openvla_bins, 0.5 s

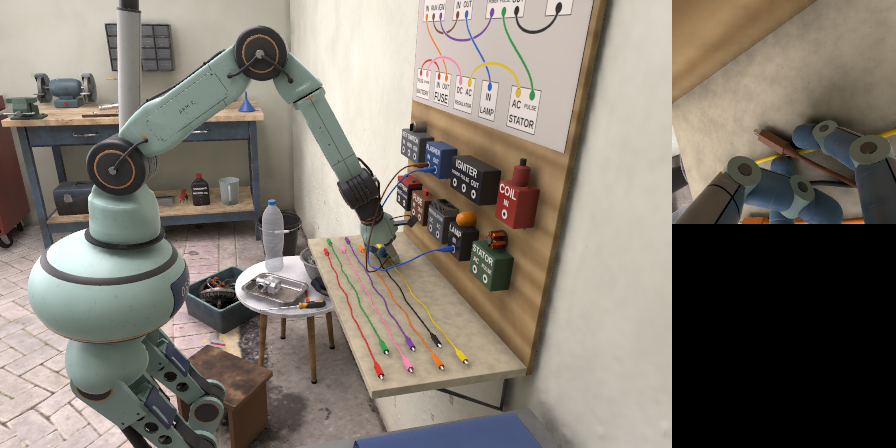R 143 76 1244, 37 62 69, -58 74 -35, 26, tips 0 29 102, 16 7 145, -16 7 145. Base. Camera 547, 1 -93 -37

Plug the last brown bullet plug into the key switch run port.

128 128 128 128 128 128 17 128 128 128 113 122 121 142 122 121 128 128 128
